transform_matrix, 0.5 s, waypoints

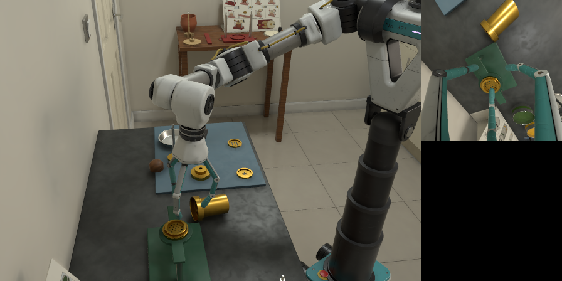R 667 -131 147, 9 -3 -100, -7 100 -3, 75, tips 0 -44 200, 38 22 199, -38 22 200. Base. Camera 1084 532 831, -51 -68 -53, -80 60 0
matrix: -0.993 -0.067 0.093 0.667 -0.070 0.997 -0.026 -0.131 -0.091 -0.032 -0.995 0.147; gripper: 0.075; thumb: 0.000 -0.044 0.200; index: 0.038 0.022 0.199; middle: -0.038 0.022 0.200
base: 0.000 0.000 0.000

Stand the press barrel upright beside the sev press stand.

matrix: -0.925 -0.241 0.292 0.525 -0.272 0.960 -0.071 -0.185 -0.263 -0.145 -0.954 0.101
